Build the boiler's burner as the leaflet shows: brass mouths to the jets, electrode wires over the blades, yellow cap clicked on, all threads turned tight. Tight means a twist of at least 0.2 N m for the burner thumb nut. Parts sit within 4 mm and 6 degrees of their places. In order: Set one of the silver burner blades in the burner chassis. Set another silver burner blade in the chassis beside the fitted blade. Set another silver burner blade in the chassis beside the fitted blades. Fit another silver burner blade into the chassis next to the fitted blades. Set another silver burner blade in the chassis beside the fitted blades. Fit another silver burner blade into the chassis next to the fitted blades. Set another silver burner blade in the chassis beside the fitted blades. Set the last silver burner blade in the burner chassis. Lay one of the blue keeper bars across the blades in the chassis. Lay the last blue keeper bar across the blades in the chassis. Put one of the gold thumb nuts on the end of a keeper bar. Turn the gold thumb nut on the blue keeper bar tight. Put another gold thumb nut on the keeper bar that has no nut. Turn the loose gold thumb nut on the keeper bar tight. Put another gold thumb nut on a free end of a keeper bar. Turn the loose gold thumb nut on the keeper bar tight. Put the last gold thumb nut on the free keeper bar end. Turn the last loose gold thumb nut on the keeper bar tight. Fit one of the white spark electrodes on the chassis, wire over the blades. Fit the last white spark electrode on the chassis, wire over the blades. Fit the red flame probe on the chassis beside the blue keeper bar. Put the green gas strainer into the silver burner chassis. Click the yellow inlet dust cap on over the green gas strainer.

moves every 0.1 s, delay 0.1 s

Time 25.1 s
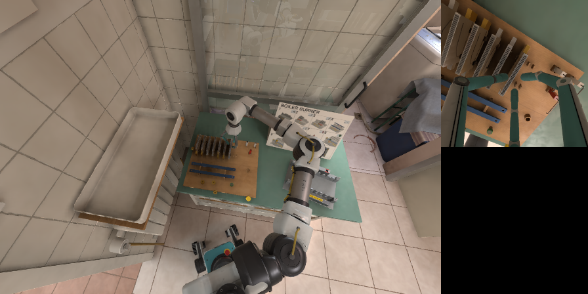C560 R517723384500600500599500484028t500479699i518510699m482510699e588647329

R499514499499500499500
R500514498
R499513498e497503502
R500509499
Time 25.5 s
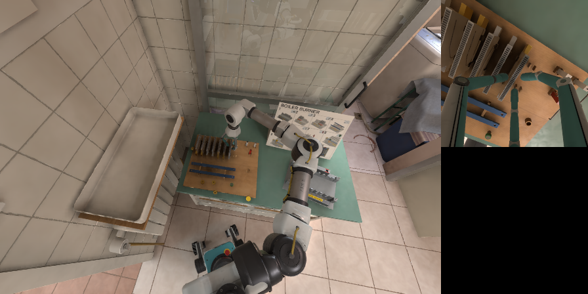C560 R517728383500600499599499484028t500479699i518510699m482510699e587649329

hold
hold
hold
Rt500502500i498499500m502499500
Rt500504500i496498500m504498500
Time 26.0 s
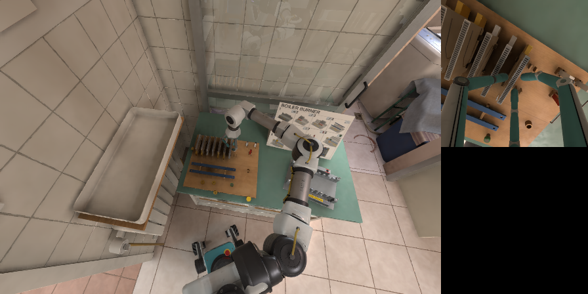C560 R517729383500600499599499484028t500479699i518510699m482510699e587649329

hold
Rt500504500i496498500m504497500
Rt500504500i496498500m504497500
Rt500504500m503498500
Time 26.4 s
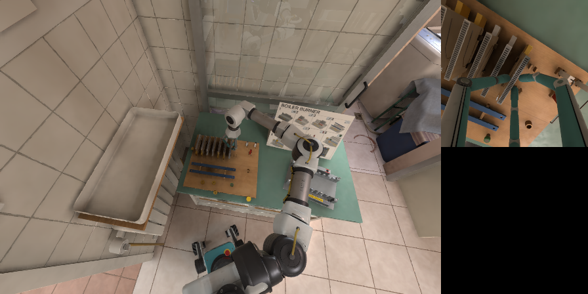C560 R517729383500600499599499484018t500484699i513508699m487507699e587649329

Rt500505498i493496497m508496497
Rt500516494i480488491m521488490
Rt500525489i470482484m531481483
R499496498t500524490i479484489m521484488
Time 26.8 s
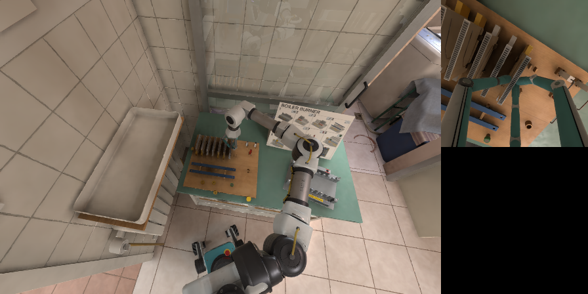C560 R518729383500600499599499484005t500487698i505505697m496505697e588649329

R499494498t500522492i482485491m518484491
R499491498t500520493i484485492m516484492
R500488499t500519493i485485492m514484492
R500485499t500518493i487486493m513485492
